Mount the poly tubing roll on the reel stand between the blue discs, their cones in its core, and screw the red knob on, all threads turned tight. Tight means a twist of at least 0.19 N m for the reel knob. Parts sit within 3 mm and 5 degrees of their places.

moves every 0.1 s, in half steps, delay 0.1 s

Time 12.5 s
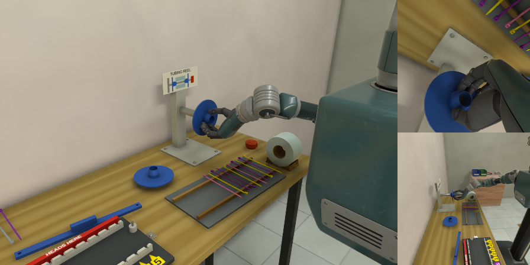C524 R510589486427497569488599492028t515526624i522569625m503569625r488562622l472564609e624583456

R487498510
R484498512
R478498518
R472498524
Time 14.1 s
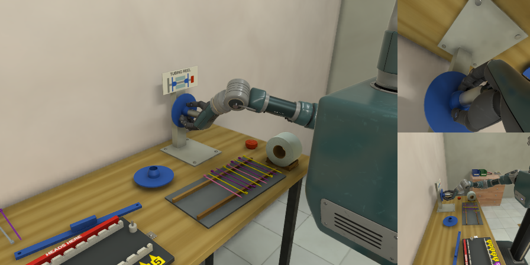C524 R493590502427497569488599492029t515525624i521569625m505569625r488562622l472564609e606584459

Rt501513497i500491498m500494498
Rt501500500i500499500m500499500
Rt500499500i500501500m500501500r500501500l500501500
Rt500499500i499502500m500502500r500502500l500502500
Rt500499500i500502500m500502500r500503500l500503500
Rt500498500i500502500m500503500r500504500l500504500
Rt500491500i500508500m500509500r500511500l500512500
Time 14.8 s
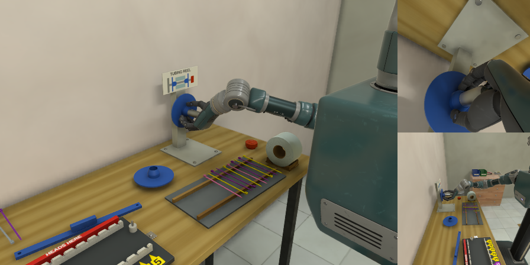C524 R493589502427497569488599492034t516523625i521572626m504572626r488564622l472567610e606584459

Ri500510500r500511500l500513500
Rt500494500i500510499m500504500r500511500l500511500
hold
Ri500499500
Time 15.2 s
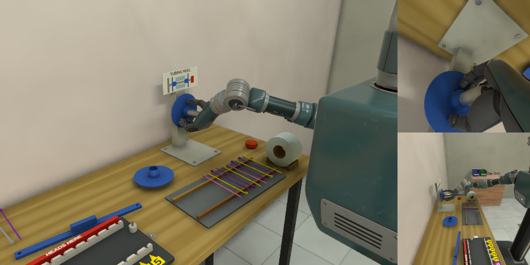C524 R493589502427497569488599492051t515515625i521582625m504580626r488577622l472580610e606584459

Ri500496501
R502498496t500495500i500501501m500504500r500506500l500505500
R505498492
R511498487
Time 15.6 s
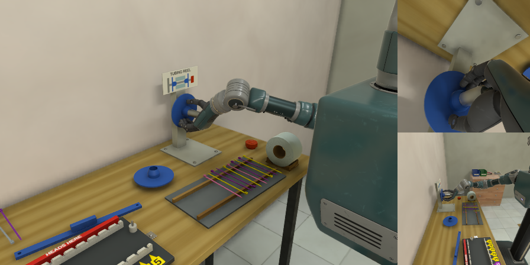C524 R493589502427497569488599492053t515513625i521581626m504581626r488581622l472584610e607584459

R520498479
R529500471
R538500463
R545498454
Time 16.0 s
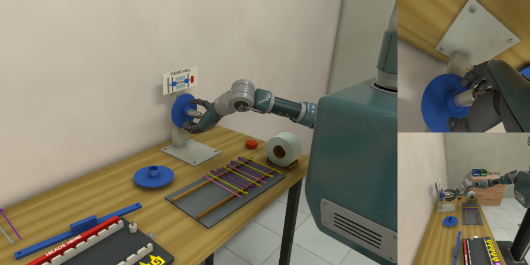C524 R498590497427497569488599492058t515510625i521583626m504583626r488584622l472586610e613585458

R551498448
R554498451497500499500t500495500i500505500m500506500r500505500l501503500
R558494456493500497500t500489500i500511500m500512500r500511500l501508498e558476495
R560490464489498493500t500484500i500516500m500516500r500516500l500511496e560460499
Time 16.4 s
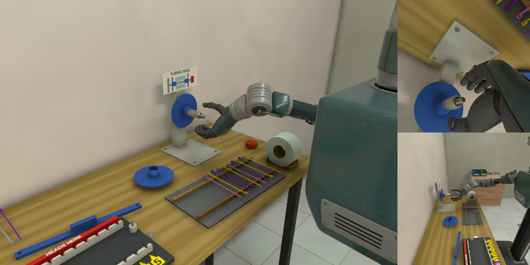C524 R510589487427498569488599490063t515508625i521586626m504586626r487587622l472588609e625582456

R564486471482496490500t500482498i500514499m500518499r500517500l500511495
R568484480477494488500i500510498l500508496
R570480488473492486500i500506498r500507499
R571478490470492485500m500502500l499506497
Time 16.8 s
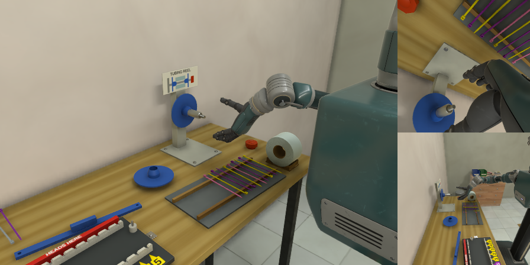C524 R524587482426514565496597475096t515489623i521600626m504605625r487605622l473597606e639570455

R569478491469492484500l499506497
R569478491469492484500l499506497
R570476493470492485500
R570476493470492485500
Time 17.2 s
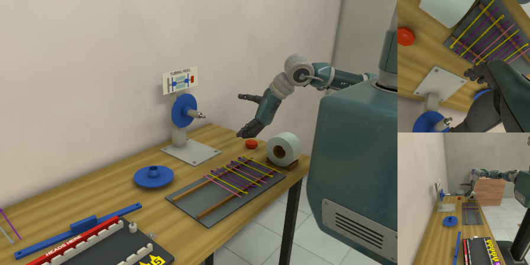C524 R540584479425537555509588454096t515488623i521605624m504606625r487607621l472603603e650558451

R570478493467492485500i500501500
R569478494467492485500
R569478494470490485500
R566478493470492485500
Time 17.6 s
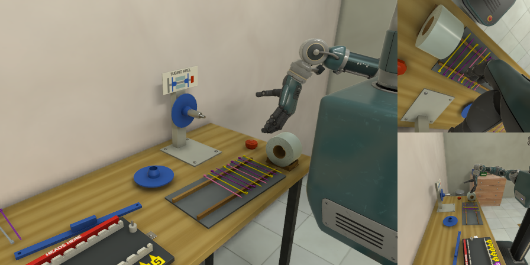C524 R556580477427556540522574436096t515488623i521606624m504606625r487607621l472604602e657550446

R563480492471492487500
R555482495477494488500
R544486495482494490500
R526490496487496494500
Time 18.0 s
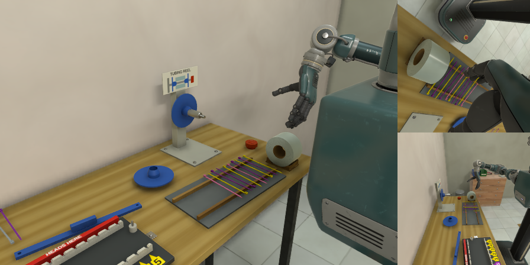C524 R569577475432569524532557425096t515488623i521606624m504606625r487607621l472604602e659547444

R511496498
hold
hold
hold
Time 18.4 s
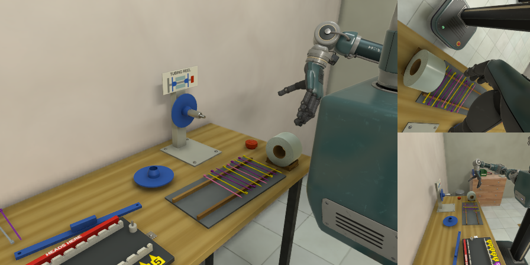C524 R571577475433571520534554423096t515488623i521606624m504606625r487607621l472604602e660547444

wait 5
B499496505
B497488516
B495478530
B493469542
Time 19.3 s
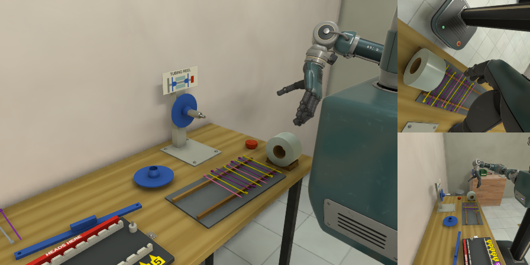C524 R570577476432571518536554424096t515488623i521606624m504606625r487607621l472604602e659546449

B492462550
B491459555
B492459555
B493463551
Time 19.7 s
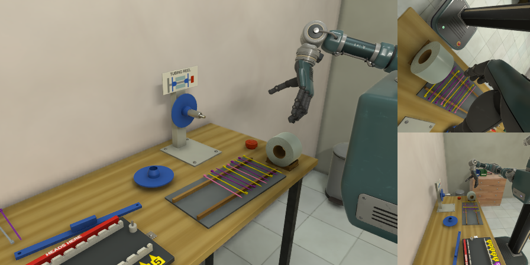C524 R565577482430571507547553430096t515488623i521606624m504606625r487607621l472604602e656547470

B494469542
B495478531
B497488517
hold
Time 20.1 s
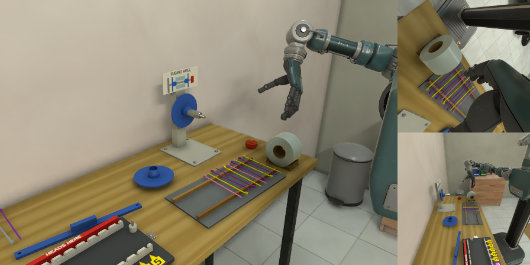C524 R559577486430571499555553436096t515488623i521606624m504606625r487607621l472604602e652547483

hold
hold
hold
hold
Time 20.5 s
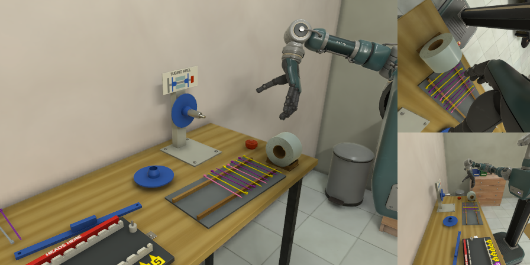C524 R559577485430571499555554436096t515488623i521606624m504606625r487607621l472604602e653547482

hold
hold
hold
hold
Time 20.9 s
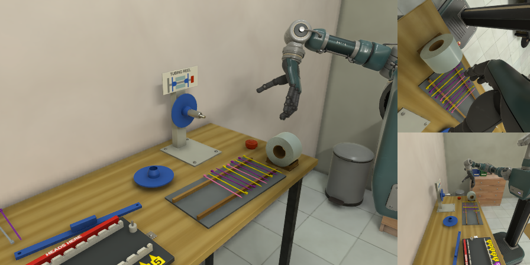C524 R559577486430571499555554436096t515488623i521606624m504606625r487607621l472604602e653547482

hold
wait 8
R515512498495498496500
R532528499489496490500
R549544501485496483500
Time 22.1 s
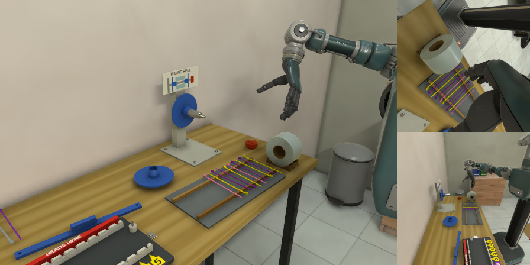C524 R561579486431573496557551435096t515488623i521606624m504606625r487607621l472604602e654545481

R561554501480494479500
R564560501479494477500
R561558501480494479500
R551548500482494483500
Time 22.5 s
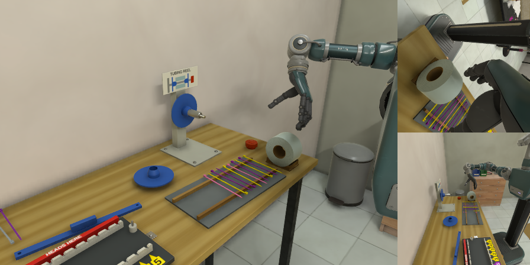C524 R575591486443581482566532432096t515488623i521606624m504606625r487607621l472604602e658541479

R539536500487496487500
R522520498493498492500
hold
hold
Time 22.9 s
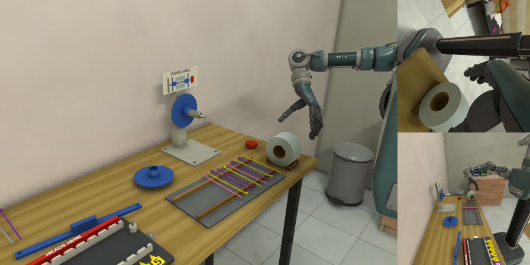C524 R582598486450583474570520432096t515488623i521606624m504606625r487607621l472604602e658541479

hold
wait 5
Rt500498500i500502499m500501500
Rt500492497i500510495m500506497r500502499l500501499
Rt498485492i500517490m500513492r500510495l499506496
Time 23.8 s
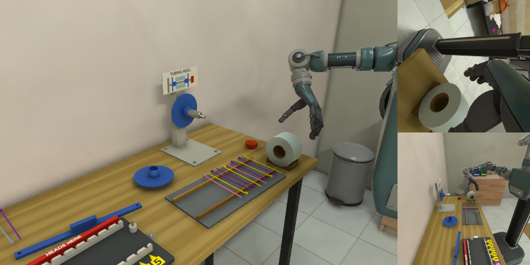C524 R582598486450583474570520432096t515487622i521607624m504607625r487607621l472604602e658541479

Rt500480487i500523484m500520486r500514491l498514489
Rt499484488i500514489m500515489r500520485l498517486
Rt500490491i500508492m500512491l498516485
Rt500495494m500506495r500510492
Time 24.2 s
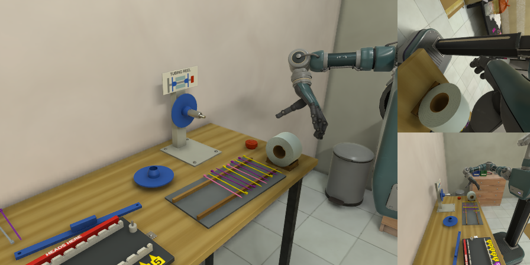C524 R582598486450583474570521432096t515467611i521628609m504626612r487625610l471617592e658541479

Rt501498497l499506493
Rt501502501i500499501m500498501r500499501l501499502
R496508493t500508507i500493506m500492507r500492506l502492508
R488520488502500499500t500512510i500488510m500488510r500487510l502490511
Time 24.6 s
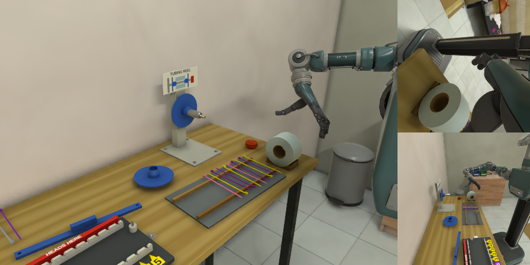C524 R582598486450583474570521432096t515465607i521629608m504629609r487630606l470623586e658542479

R482532485t500511508i500488509m500488509r500488509l501492508
R476540484t500508505i500494504m500494504r500496504l500497503
R476544484t500503503m500499500r500496503l500498502
R476542484t500501500i500496502m500498500
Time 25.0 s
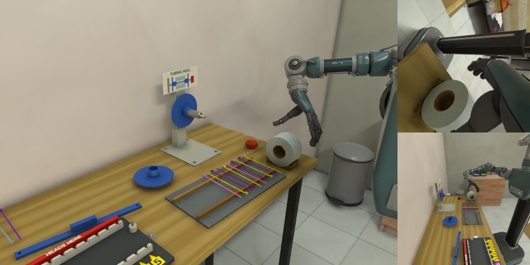C524 R577606483451583474570521432096t515477617i521617617m504617619r487618615l472614596e654547481

R480534486t500494496i500498502m500498501
R484528489t500498499
R489520490t500503502i500501500m500501500
R493512492t500514505i500494502m500498500
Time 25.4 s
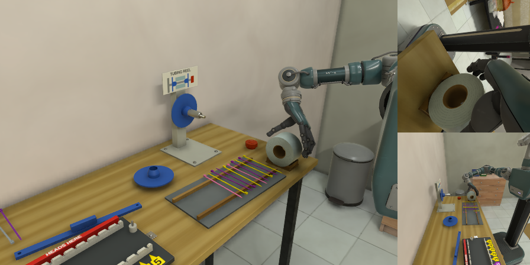C524 R573613481451583474570521432096t515475616i521615619m504615620r487615617l472613596e651552483

R497506495t500501500i500499500m500500501
Rt500501500i500499500m500501500
Rt500507503i500496502m500498501
Rt500498499i500502499m499500500
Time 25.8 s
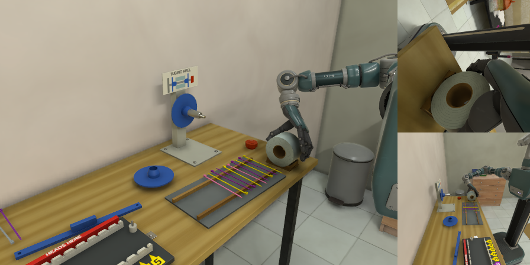C524 R572615480451583474570521432096t515480618i521613619m504616620r487615617l472613596e651552483

Rt500497499m500499501r500499501l500499501
Rt500500501i500498502m500495504r500493504l500494504
Rt500508505i500491506m500489505r500488505l500490507
Rt500510505i500489506m500488504r500487504l500491506
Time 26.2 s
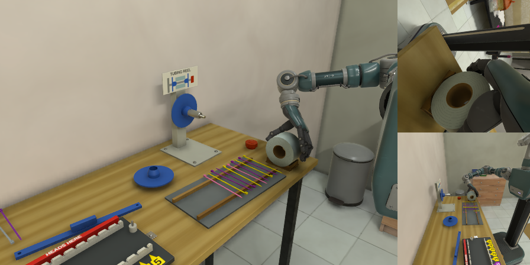C524 R572615480451583474570521432096t515482620i521612620m504612622r487612619l472609599e651552483

Rt500503501i500488504m500488502r500489502l501491506
Rt501500499i500498500m500494500l501492504
Rt501506502i500496501m500499500r500498500l501497501
Rt500523506i500495502m500498501
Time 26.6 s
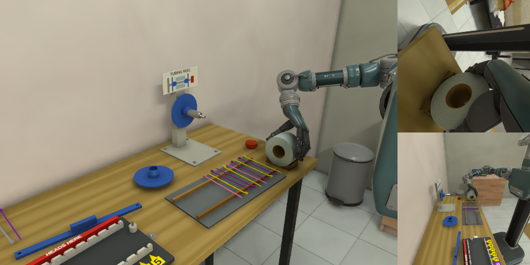C524 R573614480451583474570521432096t515483621i521606624m504601625r487599622l473596606e651552483

Rt500536507i499485505m500493501l499504498
Rt501541505i499479505m500489501r500494501
Rt502537504i499474506m500488501
R500500496
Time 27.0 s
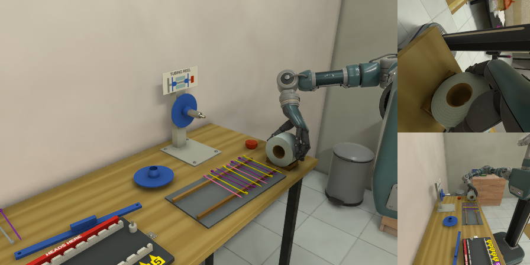C524 R572614481451583475570521432096t514490623i521608623m503602626r487600622l473596606e651552483

R500498496m501488500
R500488496t501535503i499476505r501494501
R501474497
R499458498
R496448498500502500500t498534503m501487500
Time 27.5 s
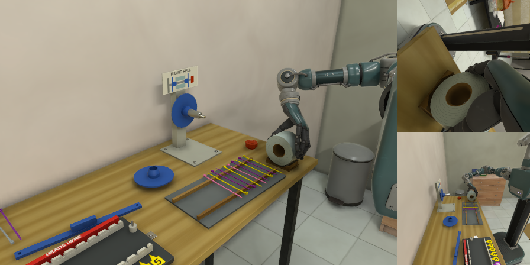C524 R572611480451583475570520432096t516491624i521607623m504602626r488599622l473596606e651551483

R488450496497510499500
R480458494496516500500
R469470495496524500500
R461484493493532500500
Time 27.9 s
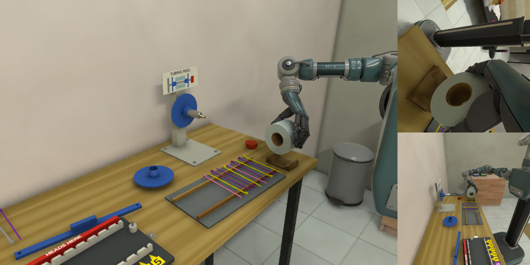C524 R569601480449583477564519425096t516491624i521606623m504602626r488599622l473597606e651551483

R456492494493536500500
R455492492494536501500t497533503r500494501
R455492492494536501500
R455494492493536500500
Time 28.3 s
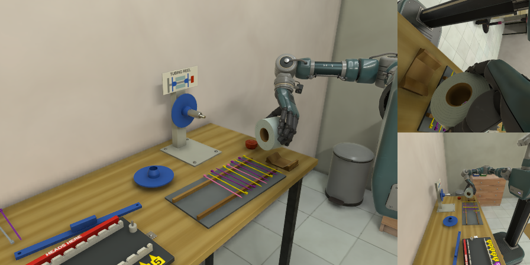C524 R559600480444582487542515410096t515491624i521606624m504602626r488599622l473597606e649553484

R455494492491538501500
R455492492492538502500
R455490492494536501500
R456488494493536500500
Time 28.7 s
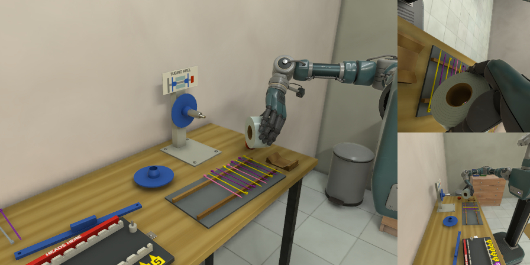C524 R549599479442582499515509402096t515491623i521606624m504602626r487599622l473597606e647555484

R455488495493536500500
R455488495493536500500
R456486494494536501500
R456484494494538501500
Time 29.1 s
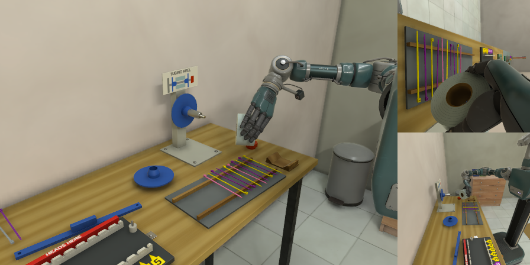C524 R539597479444582510487503401096t514491623i521606624m504602626r487599622l472597606e645557485

R456484494494538501500
R455486495493536500500t498532503i500477505m500487500
R455486495491536501500
R455486495491536501500
